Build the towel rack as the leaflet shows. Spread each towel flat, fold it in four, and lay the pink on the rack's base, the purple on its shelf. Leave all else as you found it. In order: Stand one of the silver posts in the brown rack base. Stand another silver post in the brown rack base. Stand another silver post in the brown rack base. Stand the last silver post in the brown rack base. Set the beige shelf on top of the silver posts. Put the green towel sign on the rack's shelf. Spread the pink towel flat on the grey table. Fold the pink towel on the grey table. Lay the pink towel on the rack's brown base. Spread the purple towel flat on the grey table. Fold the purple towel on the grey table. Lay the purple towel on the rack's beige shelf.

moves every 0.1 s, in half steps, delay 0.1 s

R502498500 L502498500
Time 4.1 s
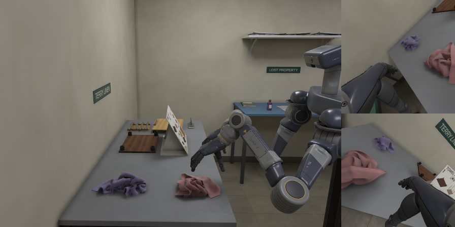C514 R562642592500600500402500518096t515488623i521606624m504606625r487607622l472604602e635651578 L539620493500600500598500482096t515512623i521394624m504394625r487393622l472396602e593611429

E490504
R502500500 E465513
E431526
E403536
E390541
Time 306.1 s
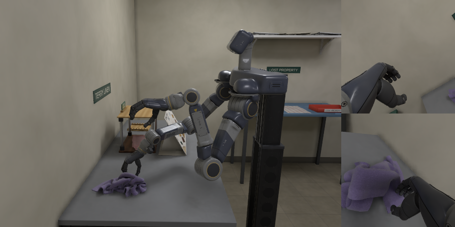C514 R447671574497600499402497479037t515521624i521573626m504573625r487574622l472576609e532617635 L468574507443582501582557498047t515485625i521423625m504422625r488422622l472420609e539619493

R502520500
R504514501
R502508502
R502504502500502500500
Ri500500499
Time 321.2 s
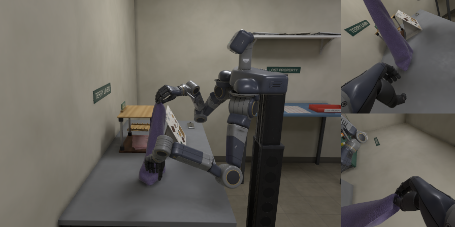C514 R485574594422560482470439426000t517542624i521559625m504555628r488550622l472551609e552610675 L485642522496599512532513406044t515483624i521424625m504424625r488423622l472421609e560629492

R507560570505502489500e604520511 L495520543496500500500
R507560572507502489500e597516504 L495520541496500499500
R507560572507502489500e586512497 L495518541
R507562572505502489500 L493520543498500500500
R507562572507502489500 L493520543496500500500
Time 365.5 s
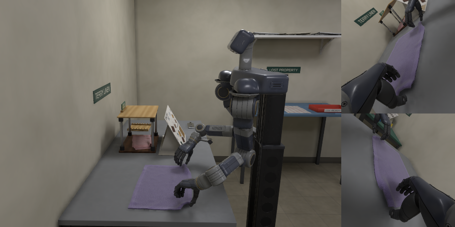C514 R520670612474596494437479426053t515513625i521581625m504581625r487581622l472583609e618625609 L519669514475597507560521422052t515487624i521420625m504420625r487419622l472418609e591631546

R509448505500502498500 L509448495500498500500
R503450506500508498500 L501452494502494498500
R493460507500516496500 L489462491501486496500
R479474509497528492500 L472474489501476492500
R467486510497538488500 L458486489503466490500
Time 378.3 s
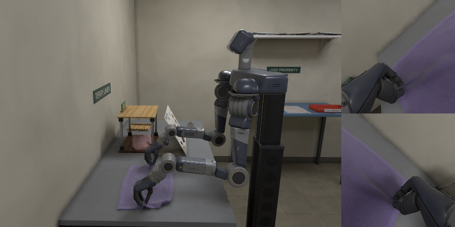C514 R470670612496600500400496496001t513534625i520550625m504551626r487547622l472549609e573636632 L468671514496600500599504490003t515469624i522452625m505451625r487453621l473451609e572635507

R482436504499500512500 L480436504499500512500t502479493
R474432505500500516500 L476432503500500514500i497510496m500504498
R474430503500500518500 L474430501500500518500t502478493m500505498
R474430503500500516500 L474430503500500518500i497511495
R474430503502500516500 L476430505500500518500
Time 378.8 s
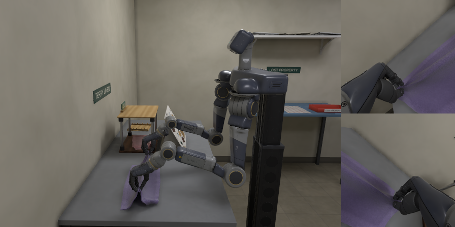C514 R464652613483599500402483496001t514534625i520550626m504551626r487547622l472549609e569635633 L462653514484599500598516490002t514468624i522452625m505451625r487453621l473451609e568634504

R476432503502500518500 L476432505500500518500m500506497
R476438505500500516500 L476436503502500516500t503478493e475490475
R478444505500500514500 L478442503502500514500
R482458502499500510500 L482458500499500510500
R488474501501500506500 L488474501
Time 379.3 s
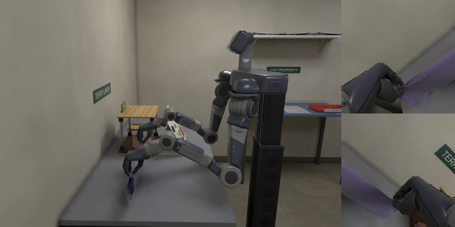C514 R456633614468595501405468496001t514535625i520550626m504551626r487547622l472549609e560633636 L453633515468595501594532491002t514467625i522450625m504450626r487453621l473451609e561631498

R492484501 L492484501500500502500
R494490501 L494490501
R494494501 L496494500
L498496500
R500498502 L500498500
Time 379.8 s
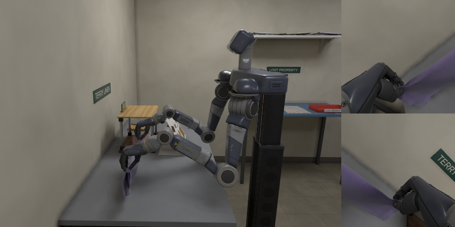C514 R453630614466594501406466496001t514535625i520550626m504551626r487547622l472549609e557632637 L451630516467594501594533490002t514467625i522450626m504450626r487453621l473451609e558630497

hold
hold
hold
hold
hold
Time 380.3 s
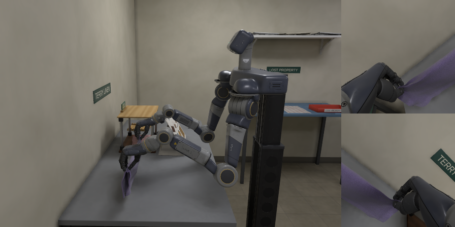C514 R453630614466594501406466496001t514535625i520550626m504551626r487547622l472549609e557632637 L451630515467594501594533490002t514467625i522450626m504450626r487453621l473451609e558630497

hold
hold
hold
hold
hold
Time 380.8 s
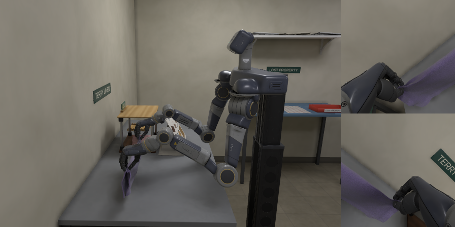C514 R453630614466594501406466496001t514535625i520550626m504551626r487547622l472549609e557632637 L451630515467594501594533490002t514467625i522450626m504450626r487453621l473451609e558630497

hold
hold
hold
hold
hold
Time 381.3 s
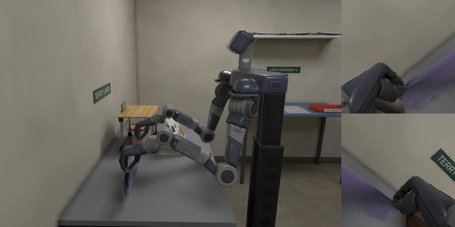C514 R453630614466594501406466496001t514535625i520550626m504551626r487547622l472549609e557632637 L451630515467594501594533490002t514467625i522450626m504450626r487453621l473451609e558630497

hold
hold
hold
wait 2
R480484500 L478482501500498502500
R466474500498498502500 L464470500
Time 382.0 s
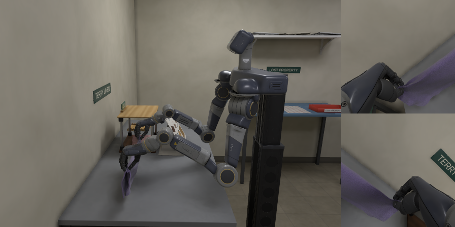C514 R453630614466594501406466496001t514535625i520550626m504551626r487547622l472549609e557632637 L451630515467594501594533490002t514467625i522450626m504450626r487453621l473451609e558630497

R494488499 L494486501
R536504500 L538504499
R563492500e540514497 L562492498
R560478499 L558478499
R512496501 L512496501
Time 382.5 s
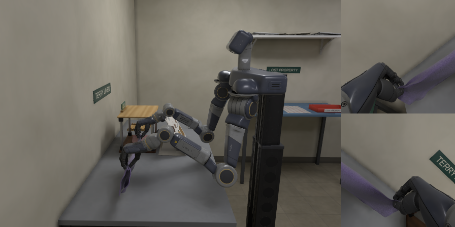C514 R457626614465594500406465495001t514535625i520550626m504551626r487547622l472549609e560633638 L455626515465594501593534491002t514467625i522450626m504450626r487453621l473451609e560631498

R460516501 L460516501
R436506502 L436506502
R446486501 L446486503
R496492500 L496492500
R546508500 L546508498
